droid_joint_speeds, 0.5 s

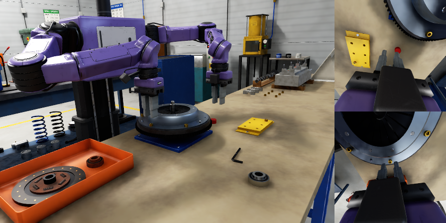R joints 66 42 106 119 -65 -121 23, 410 -108 126, 0 0 -100, 100 3 0, 22. L joints 94 51 74 105 -62 -92 -8, 490 208 113, -1 -1 -100, -100 -3 1, 22. Torso joints 792. Base. Camera 997 -664 361, -65 71 -28, 75 66 -5

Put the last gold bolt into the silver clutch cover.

[-0.01, 0.00, 0.01, 0.00, 0.00, -0.01, 0.01, 0.77, -0.25, -0.25, 0.14, -1.07, 0.06, 0.05, -0.83, 0.76, -0.001, 0.000, 0.000, 0.000]
